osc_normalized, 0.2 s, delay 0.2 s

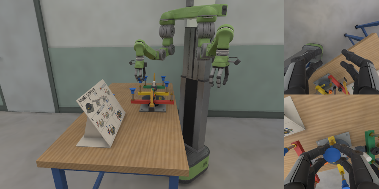R 488 -63 224, 0 -1 -100, -85 -52 1, 7, tips 18 -12 146, 18 11 145, -18 12 145, -18 -11 145. L 398 527 301, 0 -1 -100, 99 13 0, 50, tips 18 33 147, 18 -33 147, -18 -33 146, -18 33 147. Base. Camera 1284 1024 572, -56 -76 -33, -80 60 -2

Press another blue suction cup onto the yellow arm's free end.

[0.000, 0.000, 0.000, 0.000, 0.000, 0.000, 1.00, 0.002, -0.010, 0.004, 0.000, 0.007, 0.000, 0.000, 0.006, 0.006, 0.000, -0.007, 0.000, 0.000, 0.000, 0.000, 0.000, 0.000, 0.000, 0.20, 0.000, 0.000, 0.000, 0.000, 0.000, 0.000, 0.000, 0.000, 0.000, 0.000, 0.000, 0.000, 0.000, 0.000, 0.000]
